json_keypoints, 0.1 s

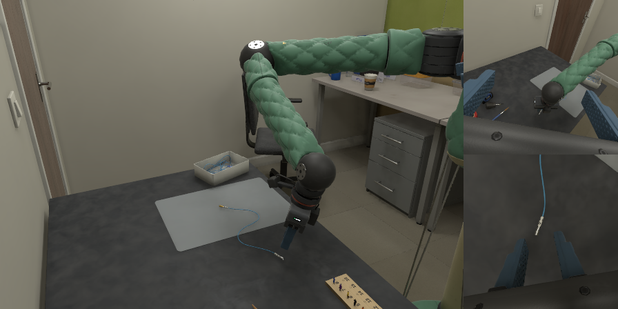R 671 -234 59, 16 -22 -96, -79 -61 1, 34. L 583 57 512, 48 -83 -29, -87 -49 -6, 110. Camera 1203 325 637, -50 -76 -41, -83 56 -2
{"right": {"points": [650.9, -207.3, 174.3, 691.7, -217.8, 58.8, 649.3, -250.6, 59.2]}, "left": {"points": [525.6, 156.1, 547.0, 526.7, 25.0, 508.8, 640.0, 88.4, 516.0]}}

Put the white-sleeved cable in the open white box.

{"right": {"points": [650.8, -204.1, 171.6, 691.9, -214.2, 56.2, 649.6, -247.1, 56.4]}, "left": {"points": [524.6, 156.1, 547.3, 525.9, 25.1, 509.2, 639.1, 88.5, 516.5]}}
